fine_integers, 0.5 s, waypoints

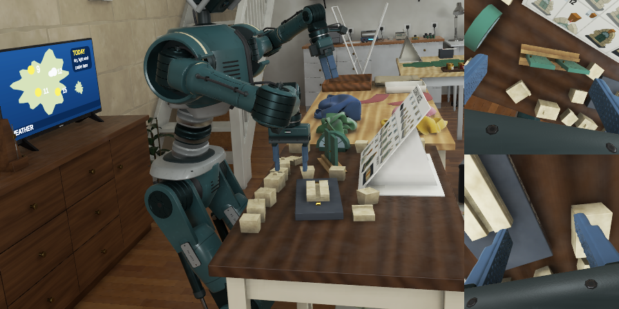R 274 -23 83, 0 0 -100, -99 -13 0, 68. L 304 358 290, 26 -4 -96, 41 -90 15, 110. Base. Camera 729 -1416 522, -40 88 -26, 92 40 -7
27403,-2316,8329,-23548,20764,29,6774,30385,35849,28987,29425,6633,3760,11000,0,0,0

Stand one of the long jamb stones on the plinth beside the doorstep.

27454,-2334,8306,-23553,20766,34,6774,30478,35824,28954,29425,6631,3757,11000,-2213,4589,-1172
